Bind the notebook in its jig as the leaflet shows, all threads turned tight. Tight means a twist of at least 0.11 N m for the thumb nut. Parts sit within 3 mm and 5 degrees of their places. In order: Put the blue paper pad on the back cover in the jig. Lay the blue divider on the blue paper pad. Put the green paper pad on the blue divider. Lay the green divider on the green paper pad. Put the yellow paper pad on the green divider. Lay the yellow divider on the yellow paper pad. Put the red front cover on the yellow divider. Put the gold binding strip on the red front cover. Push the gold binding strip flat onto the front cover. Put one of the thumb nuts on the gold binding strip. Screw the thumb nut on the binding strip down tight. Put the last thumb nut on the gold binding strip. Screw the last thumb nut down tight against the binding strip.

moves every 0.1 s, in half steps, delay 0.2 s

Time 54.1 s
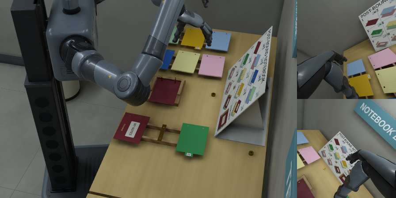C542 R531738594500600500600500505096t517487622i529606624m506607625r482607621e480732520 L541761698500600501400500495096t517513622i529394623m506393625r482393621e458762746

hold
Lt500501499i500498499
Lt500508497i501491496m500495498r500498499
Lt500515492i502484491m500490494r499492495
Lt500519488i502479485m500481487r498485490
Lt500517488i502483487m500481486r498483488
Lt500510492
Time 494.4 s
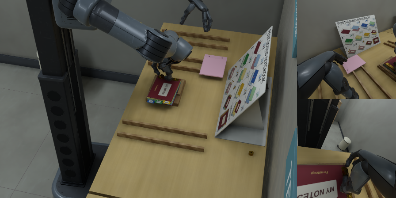C542 R505810631500600501440500580016t517524607i526568609m506544575r487541566e498709545 L544781685475588460410495544096t517512622i529395624m506393625r482393621e454715749

hold
hold
hold
hold
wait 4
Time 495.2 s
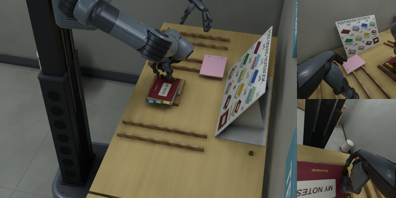C542 R505810631500600501436499577016t517524607i526568609m506544575r487541566e498710547 L544781685475588459410495544096t517512622i529395624m506393625r482393621e454715749

hold
R498500500t500503500i500497500
R496502500t500502500i500498499
Rt501509498i500492497m500500498r500500498
Rt500503500i500496500m500501500r500500501
Rt500502500i500496501m500500501r500500501
Rt500495501i500497502m500500501
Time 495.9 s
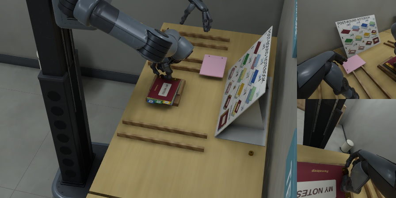C542 R504810631500600501436499577011t517527607i526565608m506544575r487541566e498710547 L544781685475588459410495544096t517512622i529395624m506393625r482393621e454715749

Ri500496500
Rt500497500i500495500
Ri500497500
R500500498t500508498i499493496m500500498r500500498
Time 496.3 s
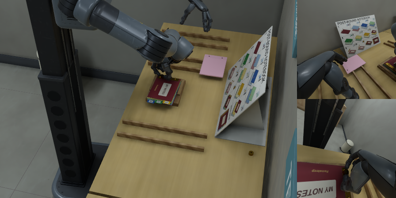C542 R504810631500600501436499577010t518525608i525559609m506544575r487541567e498710547 L544781685475588459410495544096t517512622i529395624m506393625r482393621e454715749

Rt501516494i499487491m500500497r500500497
Rt503521491i499483487m500500497r500500497
Rt503517492m500500497r500500497
R502500500500504500500t503519491i499481487m500500497r500500497
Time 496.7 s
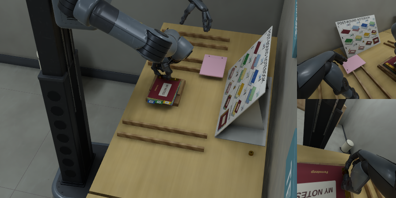C542 R504810631500600501436499577005t517530607i525557608m506544573r487541565e498710547 L544781685475588459410495544096t517512622i529395624m506393625r482393621e454715749

R504502498500530500500m500500497r500500497
R506502496500560498500m500500497r500500497
R506502496500562498500m500500497r500500497e495476470
R506502496502534500500
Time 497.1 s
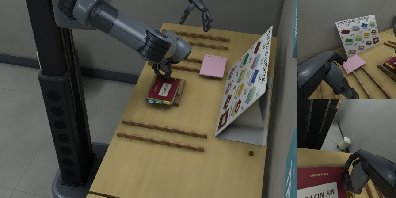C542 R504810631500600500455500589004t514531607i525558609m506544569r487541561e497708543 L544781685476588459410495544096t517512622i529395624m506393625r482393621e454715749

Ri498480486m500500497r500501498
R508502498500504500500
hold
Rt509518491m500501498r500501499
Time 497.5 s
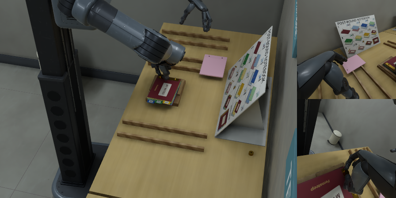C542 R504810631500600500469500595003t512531607i525558609m506544565r487541558e496707541 L544781685475588459410495544096t517512622i529395624m506393625r482393621e454715749

hold
hold
hold
Rt510518490
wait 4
R510504496500526500500
R508504496500550500500
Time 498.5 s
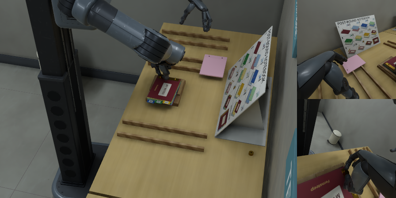C542 R504810631500600500469500595004t512531607i525557609m506545563r486542557e496707541 L544781685476588459410495544096t517512622i529395624m506393625r482393621e454715749

R508504496502542500500t512519490
R510504496502520500500
R510504496500508500500
Rt516519489i499480485
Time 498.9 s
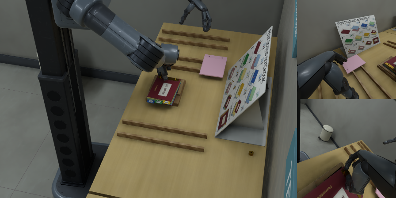C542 R504810631500600500491499600003t509532607i525557609m506545563r486542557e491712535 L543781685476588459410495544096t517512622i529395624m506393625r482393621e454715749

hold
hold
hold
hold
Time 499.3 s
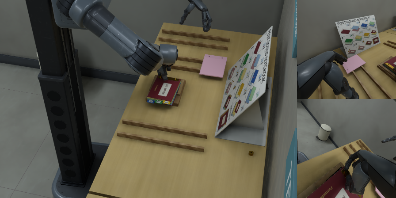C542 R504810631500600500494500600003t509532607i525557609m506545563r486542557e489713534 L544781685476588459410495544096t517512622i529395624m506393625r482393621e454715749

Rt518519489
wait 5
Rt511511495i499488492
Rt501501500i500499500
Rt500499500i500501500
Rt500498500i500502500
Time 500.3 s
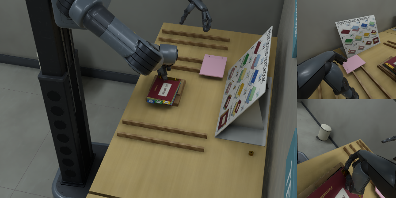C542 R504809631500600500493499600003t509532607i525557610m506545563r486542557e490713534 L544781685476588459410495544096t517512622i529395624m506393625r482393621e454715749

Rt500497500i500502500
Rt500496500i500502500
Rt503493500i501508499m500499504r500499503
Rt505493501i501512498m500500506r500498506
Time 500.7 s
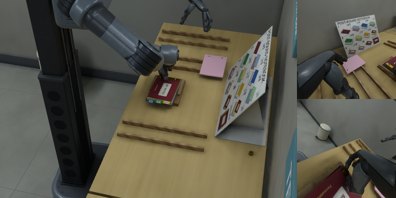C542 R505810630500600500495500600007t509529607i525560610m506545563r486542557e489713534 L544781685475588459410495544096t517512622i529395624m506393625r482393621e454715749

Rt506496501m500500506r500498507
Rt505499501i500504500m500500506r500499506
Ri500499501m500500505r500500504
Rt502500500m500499504
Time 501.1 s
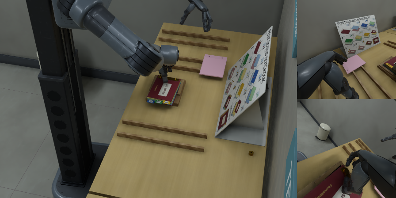C542 R505810630500600500495500600018t515523608i526571608m506544570r487540564e489713534 L544781685475588460410495544096t517512622i529395624m506393625r482393621e454715749

hold
Rm500500502
Rm500500501
hold
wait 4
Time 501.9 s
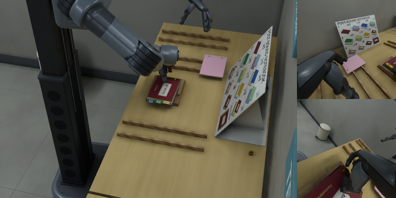C542 R505810630500600500495500600017t517523608i526570609m506544575r487540566e489713534 L544781685475588459410495544096t517512622i529395624m506393625r482393621e454715749

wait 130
Rt500497500i500503500
Rt500496500
hold
hold
R500498500
R500484500
R500466498
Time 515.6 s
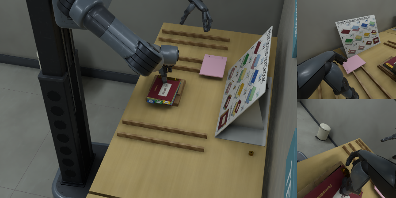C542 R505810630500600500495500600022t517520608i526572609m506544575r487540566e489713534 L544781685475588459410495544096t517512622i529395624m506393625r482393621e454715749

R500452496
R504446486500504500500
R511452460500514498500
R522464431498522496500
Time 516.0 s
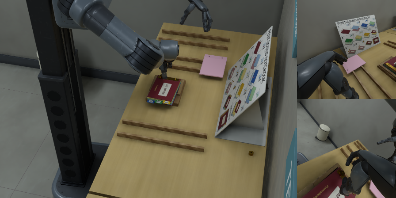C542 R505802629500600501495499600022t517520608i526572609m506544575r487540566e489709532 L544781685475588459410495544096t517512622i529395624m506393625r482393621e454715749

R527474411498528496500
R528480399498532496500
R530480397498534494500
R530480399498534494500
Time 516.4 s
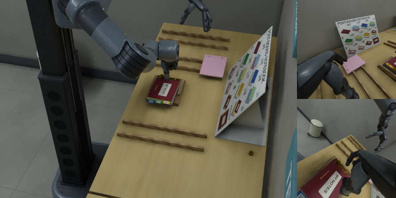C542 R511794610503600499517501599022t517520608i526572609m506544575r487540566e476702516 L544781685475588459410495544096t517512622i529395624m506393625r482393621e454715749

R530482399498534494500
R532482399496534494500
R530482399496534494500
R532480397498534494500
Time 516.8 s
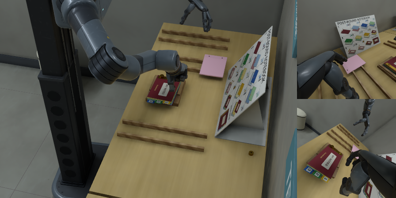C542 R518790590506600496539502592022t517520608i526572609m506544575r487540566e464698507 L544781685475588459410495544096t517512622i529395624m506393625r482393621e454715749

R532480399498532494500
R532482399498532494500
R537482401498532494500
R541482401496532496500
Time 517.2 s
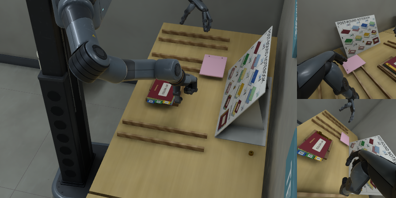C542 R525786567509599492561501579022t517520608i526572609m506544575r487540566e452692502 L544781685475588459410495544096t517512622i529395624m506393625r482393621e454715749

R549482406498530496500
R557482414498526496500
R565484422498524496500
R570488430498520498500
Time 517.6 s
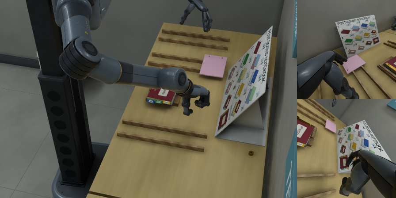C542 R537782544509599487579500561022t517520608i526572609m506544575r487540566e446687501 L544781685475588459410495544096t517512622i529395624m506393625r482393621e454715749

R574488435498518500500e540492509
R576488441498516500500
R578488445500514498500
R574490447500514498500
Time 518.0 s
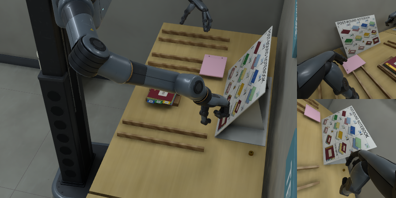C542 R551780530508599486587500550022t517520608i526572609m506544575r487540566e452686502 L544781685475588460410495544096t517512622i529395624m506393625r482393621e454715749

R559490458498510500500
R537494473498506500500
R518496487
R504498496
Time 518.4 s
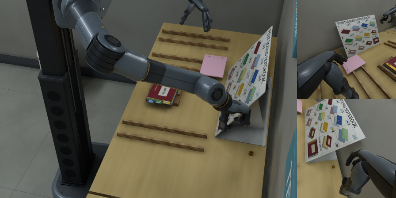C542 R565778520506599485591501542022t517520608i526572609m506544575r487540566e463687505 L544781685475588460410495544096t517512622i529395624m506393625r482393621e454715749

hold
hold
hold
hold
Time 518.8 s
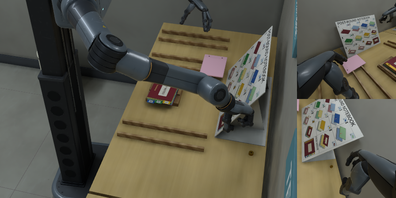C542 R566778519507599485591500542022t517520608i526572609m506544575r487540566e464687506 L544781685475588459410495544096t517512622i529395624m506393625r482393621e454715749

hold
hold
R500502500
R500508500e502506500 L500498500e500504502
R500516500e500514500 Le498508504
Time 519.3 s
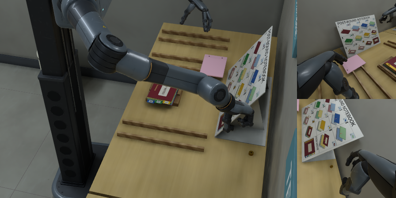C542 R566778519507599484591500542022t517520608i526572609m506544575r487540566e464687506 L544781685475588459410495544096t517512622i529395624m506393625r482393621e454715749

R500520500e500522500 Le498512506
R500524500e500526500 Le498512506
R500530500e500530500 Le498514506
R500534500e500534500 Le498518506
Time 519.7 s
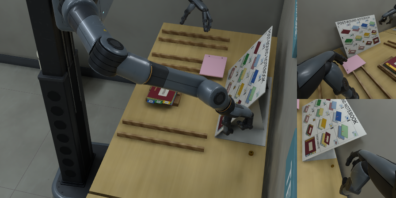C542 R566783519507599484591500542022t517520608i526572609m506544575r487540566e465692506 L544781685476588459410495544096t517512622i529395624m506393625r482393621e454717750

R500538500e500538500 Le498520506
R500538500e500538500 L500498500e498520506
R500540500e500540500 Le498520506
R500542500e500540500 Le498522506
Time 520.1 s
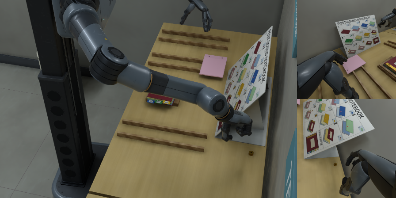C542 R566791519507599485591500542022t517520608i526572609m506544575r487540566e465700506 L544781685476588460410495544096t517512622i529395624m506393625r482393621e453721751

R500540500e500540500 Le498524506
R500538500e498540500 Le498528504
R500534500e498538498 Le498528504
R500532500e498534500 L500500502e498524504
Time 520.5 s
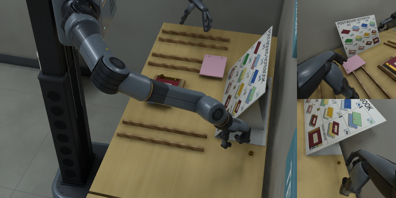C542 R566800519507599485591500542022t517520608i526572609m506544575r487540566e465709506 L544781685476588460410495544096t517512622i529395624m506393625r482393621e453726752

R500528500e500528500 Le500520502
R500522500e500522500 L500500500e500516502
R500516500e500516500 Le500514500
R498510500
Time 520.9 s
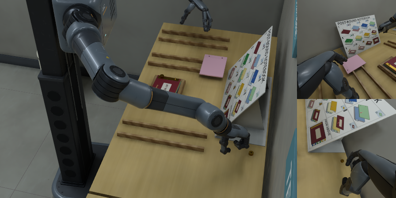C542 R566806519507599484591500542022t517520608i526572609m506544575r487540566e465714506 L544781685475588460410495544096t517512622i529395624m506393625r482393621e452730753

L500502500
hold
R500502500
L500500500
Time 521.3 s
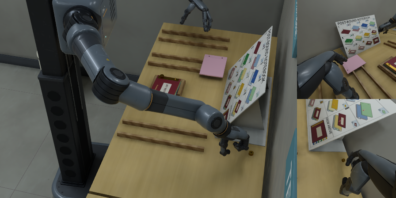C542 R566808519507599485591500542022t517520608i526572609m506544575r487540566e465716506 L544781685475588460410495544096t517512622i529395624m506393625r482393621e452732753

hold
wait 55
R512504506
R524508511
R539512517
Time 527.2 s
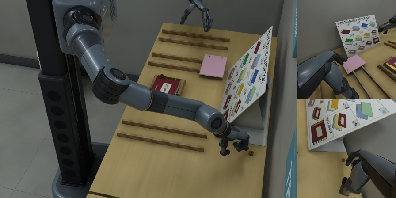C542 R567808519507599484591500542022t517520608i526572609m506544575r487540566e465716506 L544781685475588460410495544096t517512622i529395624m506393625r482393621e452732753

R549516518
R551516520
R549514520
R541512517
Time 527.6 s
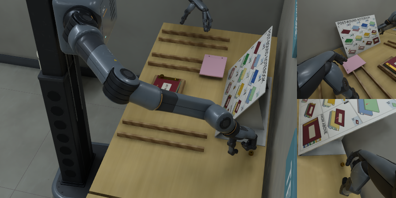C542 R575811523506599485591500542022t517520608i526572609m506544575r487540566e472720510 L544781685475588460410495544096t517512622i529395624m506393625r482393621e452732753

R528510511
R514506506
hold
hold
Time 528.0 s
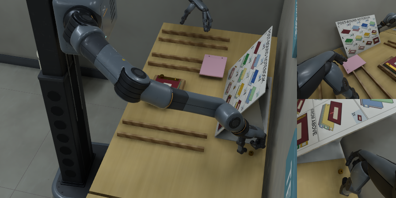C542 R583814527506599485591500542022t517520608i526572609m506544575r487540566e480725517 L544781685475588460410495544096t517512622i529395624m506393625r482393621e452732753

hold
hold
R500500500
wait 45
R502508502t501502500i500498500
R506518504i500498499
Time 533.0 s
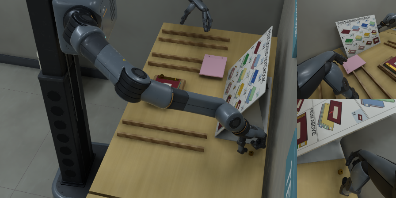C542 R583814526507599485591500542022t517520608i526572609m506544575r487540566e480725517 L544781685475588460410495544096t517512622i529395624m506393625r482393621e452732753

R508522506t501504499i500496499m500500498r500500499
R506522504t500499500i500499500m500500499r500500501
R504520502t500502500i500498500r500500499
R502516500t499500500i500500501m500500501r500500501
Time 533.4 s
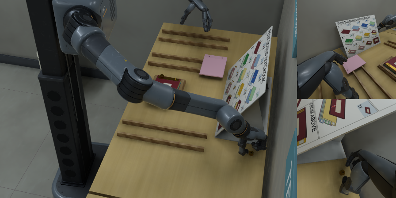C542 R585819527506599485591500542018t518522607i526569608m506544574r487540566e482728519 L544781685475588460410495544096t517512622i529395624m506393625r482393621e452732753

R502512498t500501500i500498500
R502510496i500501500
R500508498
hold
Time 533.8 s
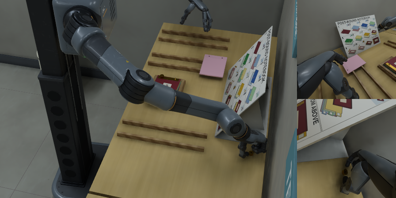C542 R585822527507599485591500542017t517523607i526568609m506544575r487540567e483730521 L544781685475588460410495544096t517512622i529395624m506393625r482393621e452732753

hold
Rt500503500i500497500
Rt500505500i500495500
hold
Ri500495500
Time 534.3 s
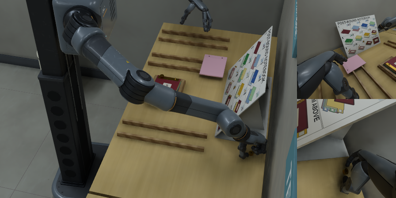C542 R585822527507599485591500542014t518525608i526567609m506544575r487540567e483731521 L544781685475588460410495544096t517512622i529395624m506393625r482393621e452732753

Rt500502500i500495500
Ri500495500
Rt500502500i500495500
Rt500503500i500495500
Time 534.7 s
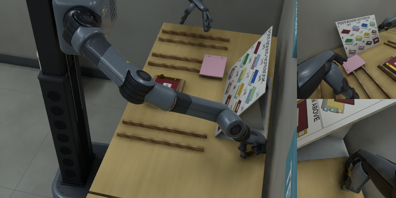C542 R585822527507599485591500542008t518528608i525562609m506544575r487540567e483731521 L544781685475588460410495544096t517512622i529395624m506393625r482393621e452732753

Rt500499500i500499500
Rt500502498i500498498m500500499r500500499
R500500500t501504498i500496497m500500497r500500497
Rt501506498
R500498502t501506498i500494498m500500497r500500497
